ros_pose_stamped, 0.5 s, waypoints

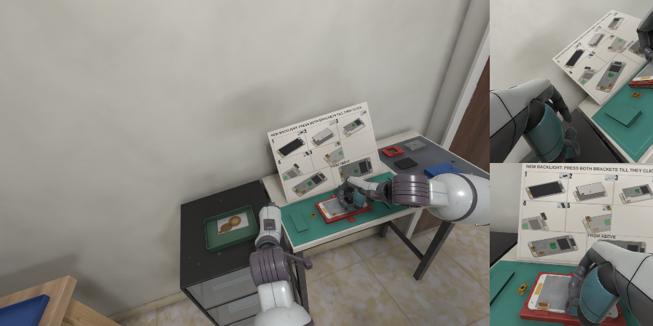R 691 -104 20, 31 39 -87, 85 -53 6, 0, tips 24 48 133, 28 65 136, 9 56 79. L 779 158 66, 51 -21 -83, -65 53 -54, 3, tips 24 -41 133, 27 -75 135, 9 -54 93. Camera 353 385 729, 72 -32 -61, -55 -81 -21
right_pose: {position: {x: 0.6913, y: -0.1042, z: 0.0201}, orientation: {x: -0.842, y: -0.475, z: -0.236, w: 0.096}}
right_gripper: {position: 0.0000}
right_thumb: {thumb_x: 0.0239, thumb_y: 0.0485, thumb_z: 0.1326}
right_index: {index_x: 0.0278, index_y: 0.0645, index_z: 0.1355}
right_middle: {middle_x: 0.0090, middle_y: 0.0558, middle_z: 0.0790}
left_pose: {position: {x: 0.7794, y: 0.1576, z: 0.0655}, orientation: {x: -0.430, y: 0.855, z: -0.220, w: 0.188}}
left_gripper: {position: 0.0031}
left_thumb: {thumb_x: 0.0239, thumb_y: -0.0410, thumb_z: 0.1333}
left_index: {index_x: 0.0266, index_y: -0.0752, index_z: 0.1349}
left_middle: {middle_x: 0.0089, middle_y: -0.0538, middle_z: 0.0929}

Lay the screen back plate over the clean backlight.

right_pose: {position: {x: 0.6910, y: -0.1040, z: 0.0182}, orientation: {x: -0.844, y: -0.474, z: -0.228, w: 0.104}}
right_thumb: {thumb_x: 0.0241, thumb_y: 0.0448, thumb_z: 0.1324}
right_index: {index_x: 0.0277, index_y: 0.0681, index_z: 0.1357}
right_middle: {middle_x: 0.0091, middle_y: 0.0550, middle_z: 0.0796}
left_pose: {position: {x: 0.7795, y: 0.1580, z: 0.0654}, orientation: {x: -0.431, y: 0.855, z: -0.220, w: 0.188}}
left_gripper: {position: 0.0061}
left_thumb: {thumb_x: 0.0239, thumb_y: -0.0390, thumb_z: 0.1333}
left_index: {index_x: 0.0266, index_y: -0.0772, index_z: 0.1349}
left_middle: {middle_x: 0.0088, middle_y: -0.0540, middle_z: 0.0923}
